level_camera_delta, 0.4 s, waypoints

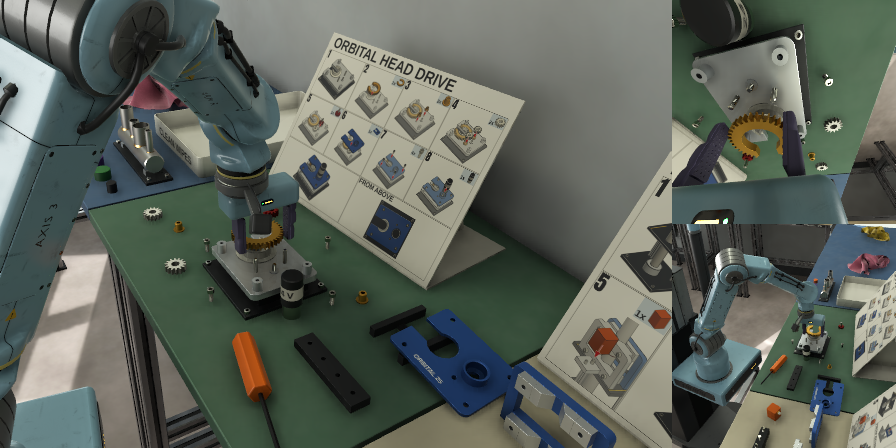R -102 467 707, 1 100 1, -83 1 -56, 65. Base. Camera 542, 3 52 85, 100 -5 0

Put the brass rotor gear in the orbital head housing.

R498511500500500500491 B500500500
